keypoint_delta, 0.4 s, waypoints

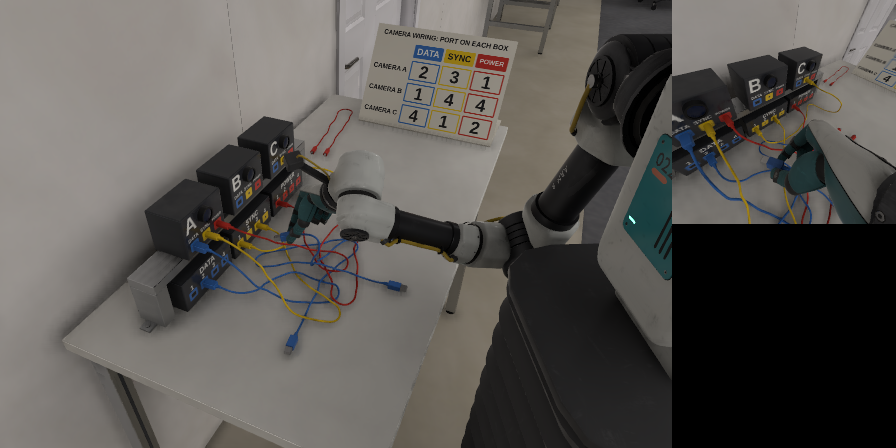R -78 588 725, -47 87 -13, -11 9 99, 4, tips 18 32 125, 16 57 126, 7 45 63, -10 43 56, -22 42 51. Base. Camera 722, 0 62 79, 100 -1 0

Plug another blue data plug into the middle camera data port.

R493492514484498553497495544t500511497i502489496m500500500r500500500l501499501 B500500500
